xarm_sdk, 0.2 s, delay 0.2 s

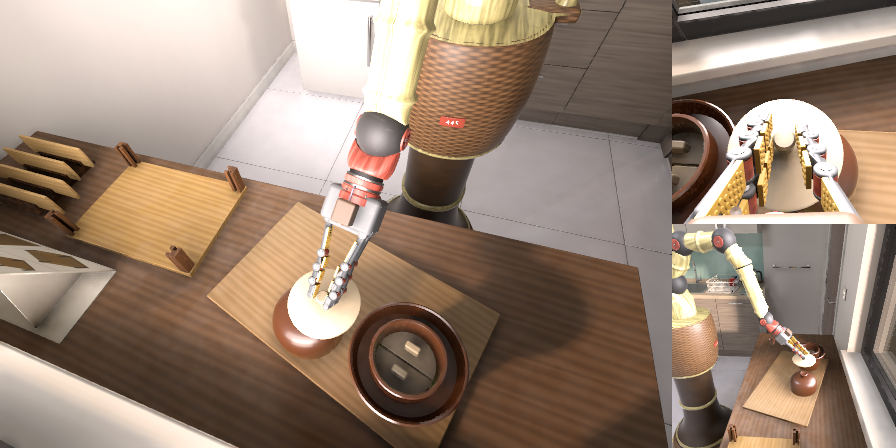R 738 -161 1003, 73 -17 -67, -23 -97 0, 23. Base. Camera 948 -37 1536, -53 -22 -82, -30 95 -7
arm.set_servo_cartesian([737.8, -160.5, 1003.3, -179.8, -48.2, -13.3])
arm.set_gripper_position(148)
base.move(0.0, 0.0, 0.0)

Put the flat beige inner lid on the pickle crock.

arm.set_servo_cartesian([763.7, -57.8, 1015.0, -179.5, -48.4, -5.1])
arm.set_gripper_position(0)
base.move(-0.1, 0.0, 0.0)
